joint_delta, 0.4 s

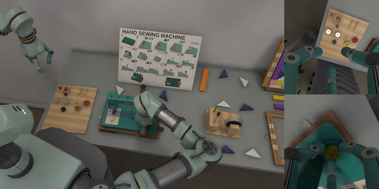R joints 74 40 -84 118 -144 108 93, 456 -156 75, 13 2 -99, -63 77 -6, 29, tips 0 -23 145, 21 11 146, -19 11 145. L joints 122 63 -104 114 -113 120 -12, 411 337 285, 1 0 -100, 93 -37 0, 41, tips 0 29 147, 24 -14 146, -25 -14 146. Torso joints 410. Base. Camera 2 -353 1047, 51 25 -83, 45 -89 1

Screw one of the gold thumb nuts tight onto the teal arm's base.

R519513477490555443307502t500498501i500501501m498501501 L500500500500500500500501t500500500i500500500m500500500 B500500500
